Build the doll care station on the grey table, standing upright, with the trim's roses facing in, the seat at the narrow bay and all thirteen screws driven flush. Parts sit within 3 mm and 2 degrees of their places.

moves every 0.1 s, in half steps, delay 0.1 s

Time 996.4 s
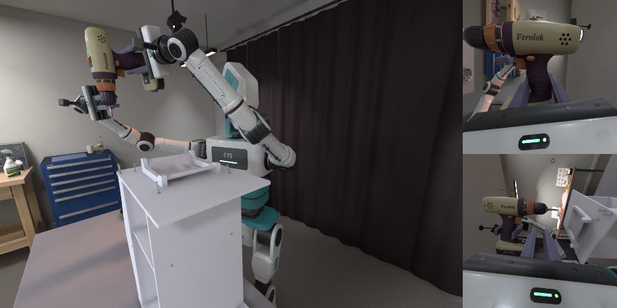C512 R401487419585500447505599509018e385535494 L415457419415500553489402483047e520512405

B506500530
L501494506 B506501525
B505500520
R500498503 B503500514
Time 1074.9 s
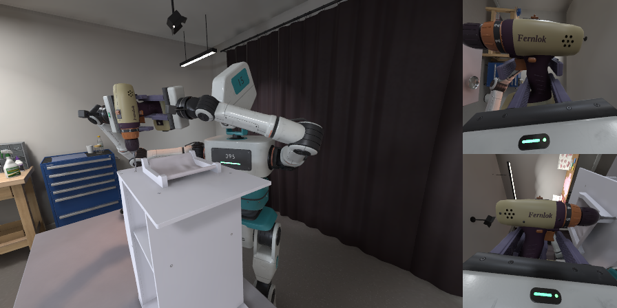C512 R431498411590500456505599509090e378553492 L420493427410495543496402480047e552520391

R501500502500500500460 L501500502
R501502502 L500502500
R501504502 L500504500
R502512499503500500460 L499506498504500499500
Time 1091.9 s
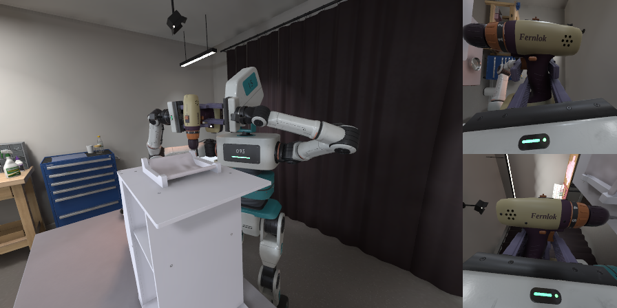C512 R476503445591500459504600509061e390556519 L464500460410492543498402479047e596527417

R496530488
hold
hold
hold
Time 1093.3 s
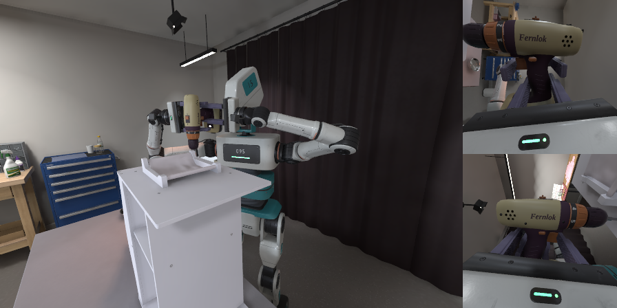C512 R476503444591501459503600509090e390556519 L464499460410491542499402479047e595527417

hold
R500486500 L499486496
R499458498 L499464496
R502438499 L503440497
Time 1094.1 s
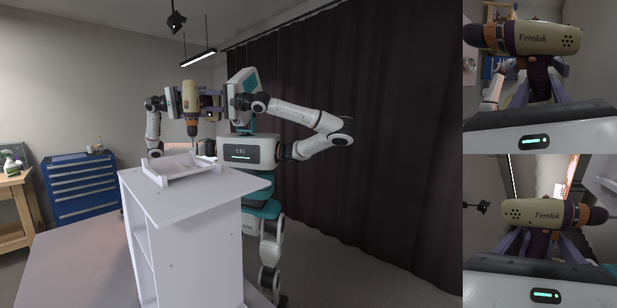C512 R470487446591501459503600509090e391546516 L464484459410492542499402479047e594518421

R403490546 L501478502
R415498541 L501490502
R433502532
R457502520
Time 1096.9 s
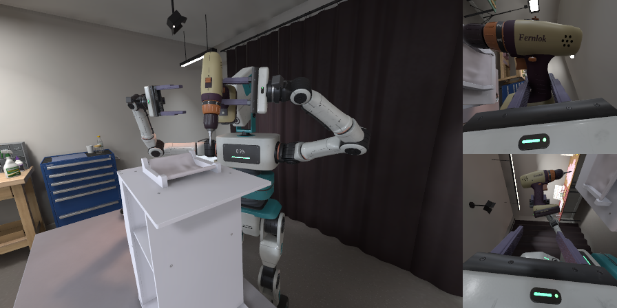C512 R450486455591501459503600509090e389548525 L484483411402495521506400506047e607529421

L522494454490494503500
L515494467491494502500
L507492487494496502500
L503492500
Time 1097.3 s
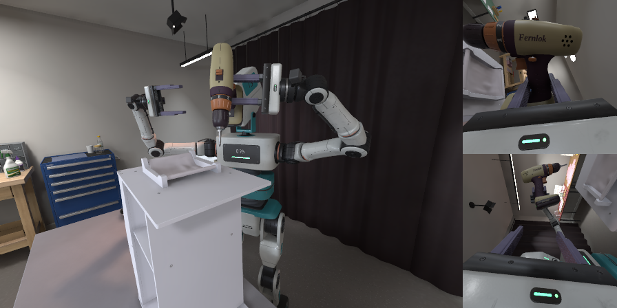C512 R450486455591501459503600509090e389548525 L489484398401495516507401513047e607531421

hold
hold
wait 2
L499492506
L498490507
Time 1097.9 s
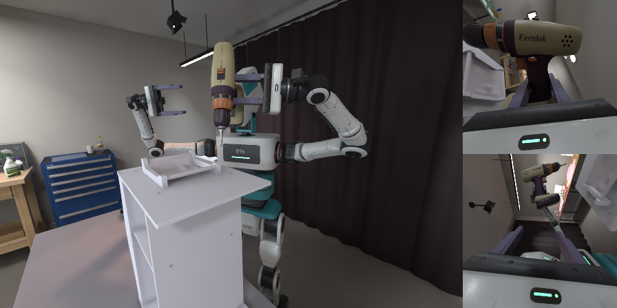C512 R450486455591501459503600509090e389548525 L490483398401495516508401514047e608531421

hold
hold
hold
hold
B495500495
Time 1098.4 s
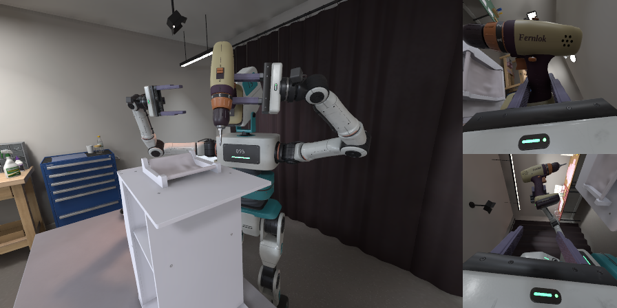C512 R450486455591501459503600509090e389548525 L489483398401495516508401514047e607530421

B487500485
B476501474
B466501463
L501490513496500501500 B457501454
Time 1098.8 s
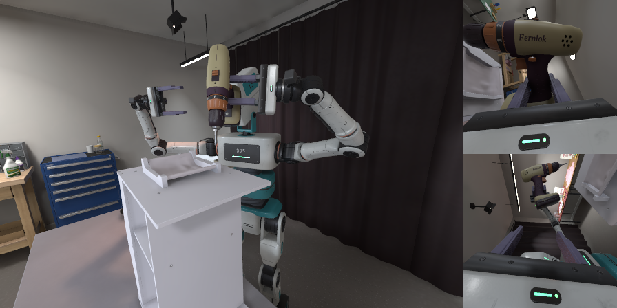C512 R449486463590501455504600509090e391548535 L486483404402495520508401513047e605530422

R501498510 B450502446
B444503438
L503492506 B439504432
B435505429
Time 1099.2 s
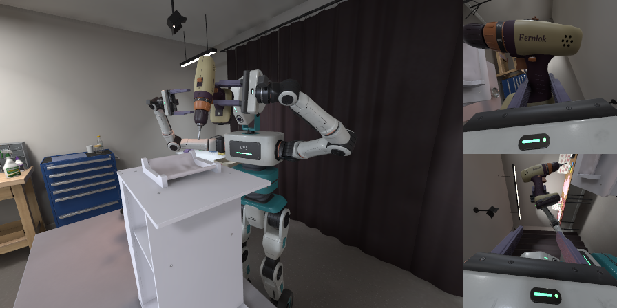C512 R451486495581500441505600508090e406548575 L478483431407495536510401513047e598530429

B433505427
R503498502 B433505426
B435504428
L502492501497500501500 B438504431
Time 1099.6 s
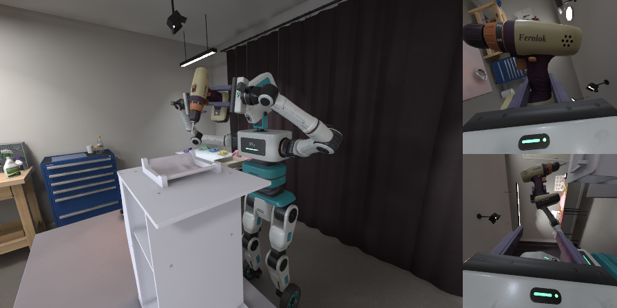C512 R462486537566500425507600507090e436548625 L474483469417495556513401510047e591530439

B442504436
L504494499 B447503442
B455502450
L503494497 B463502459
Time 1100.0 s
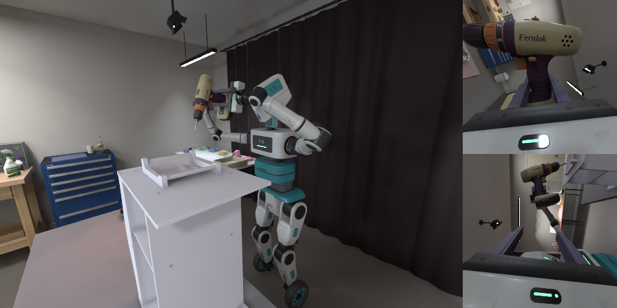C512 R482486575548501412508600505090e478548669 L479483505431495572515401508047e586530452

B472501469
R501500496 B482500480
R501500496 B492500491
L499496496 B503500494
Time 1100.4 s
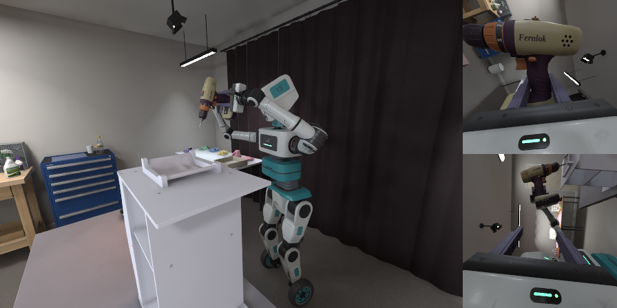C512 R491485587541501409508600504090e492548679 L483483518437495578515401506047e585530456

B513500486
B523499474
L497496510 B532499462
B540498452
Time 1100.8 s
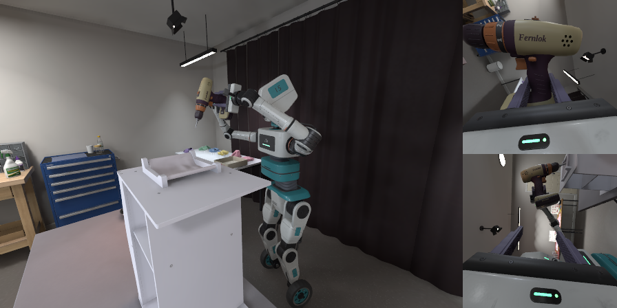C512 R485485590535501406509600504090e491548683 L473483521442495581515401505047e567530453

R498500504 L498494506 B548497443
R500500504 B554497436
L498494504500500502500 B559496430
B563496426
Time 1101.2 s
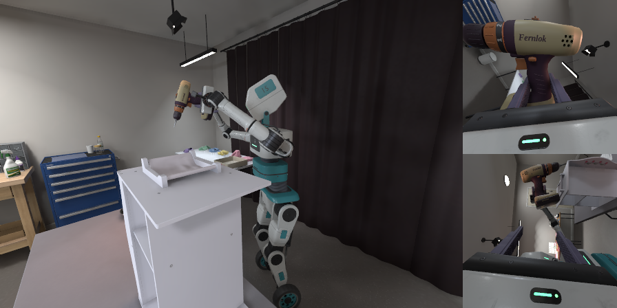C512 R466486603518501402509600502090e488548694 L441483538458495590516401502047e519530454

B565495423
B565495423
B563495425
B560496429
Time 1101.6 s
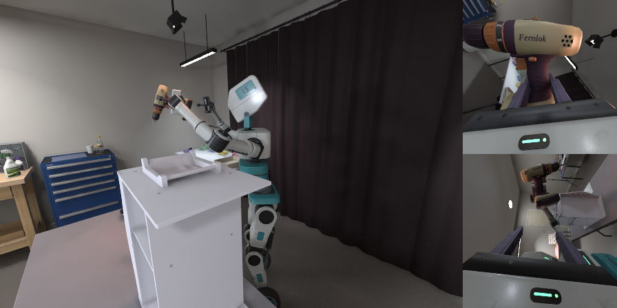C512 R447486622497501400510600500090e488548705 L410483563477495597516401499047e476530463

B555497435
B549497442
B542498450
B534499459
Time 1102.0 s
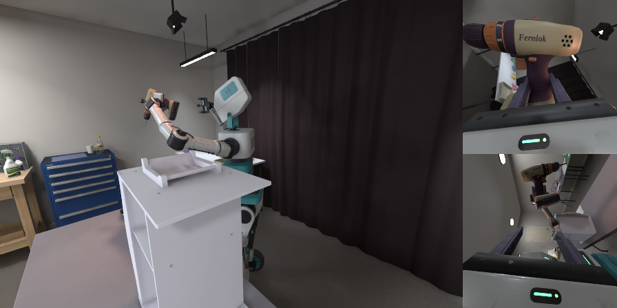C512 R433486644477501403510600498090e490548717 L385483594497495600515401496047e429530483

B525499470
R506498494 L507492493 B515499482
L509490492 B506500494
L509490492 B507501500
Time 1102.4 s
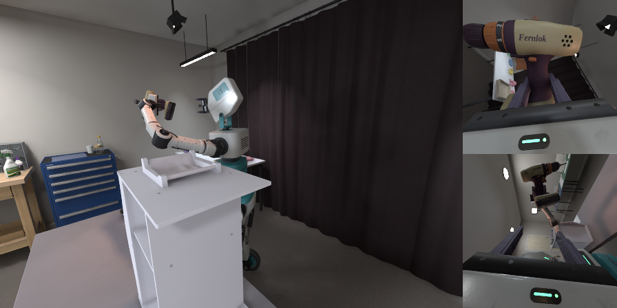C512 R428486656468501405509600497090e492548722 L375483611507495600515401494047e408530495

B517500501
B531500500
B542500500
B551500499
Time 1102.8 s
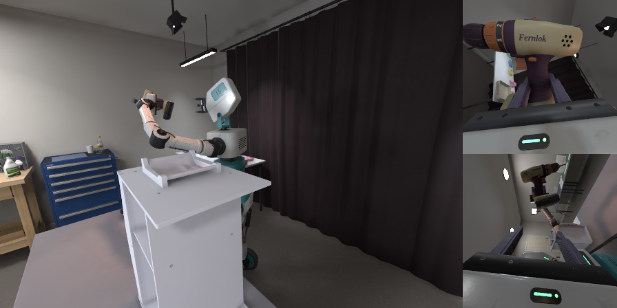C512 R423485657468501405509600498090e485548725 L370482612506495600515401494047e403530497

L500494500 B558500499
B563500500
B564500500
B564500500
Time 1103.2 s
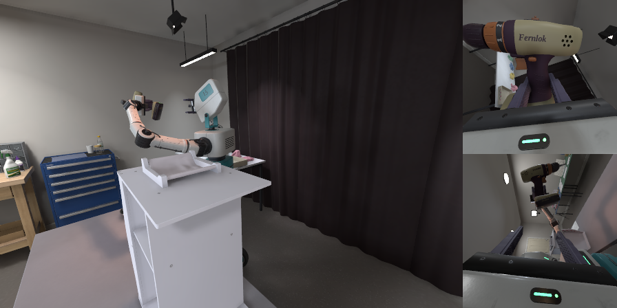C512 R399486666468501405509600498090e462548733 L346483621507495600515401494047e379530506

B561500500
B556500500
B548500500
B539500500
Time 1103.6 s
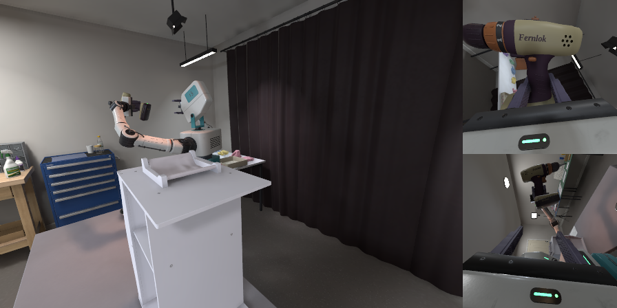C512 R373486676468501405509600498090e437548743 L320483631507495600515401494047e354530516

B528500500
B517500500
hold
hold
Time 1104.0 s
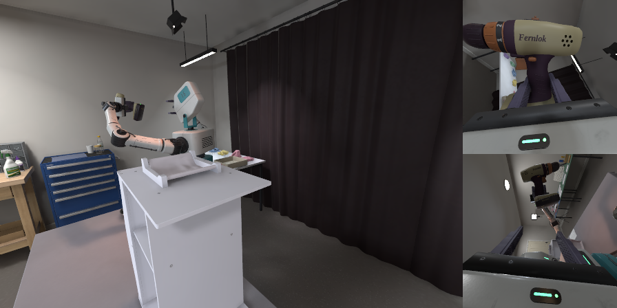C512 R360486681468501405509600497090e424548748 L307483636507495600515401494047e341530521

L508492497 B500500500
E510501
E533503
E565506
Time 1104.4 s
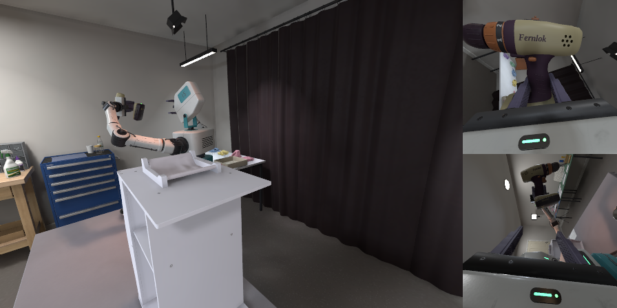C512 R361486681468501405509600498090e424548748 L308483636507495600515401494047e341530520

E598508
E624511
E641512
E647513
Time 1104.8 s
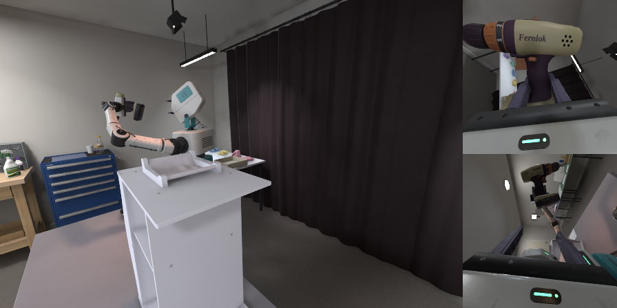C512 R361486681468501405509600498090e424548748 L308483636507495600515401494047e341530521

E640512
E622510
E594508
E559505
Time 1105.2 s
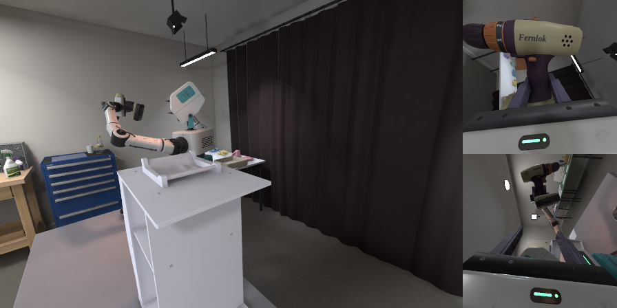C512 R361486681468501405509600498090e424548748 L308483636507495600515401494047e341530521

hold
hold
hold
hold
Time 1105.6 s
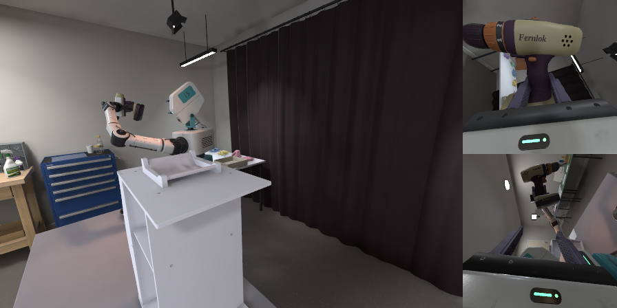C512 R361486681468501405509600498090e424548748 L308483636507495600515401494047e341530521

hold
hold
L497512483501496506500
L489532463500492510500
L479552442499490512500
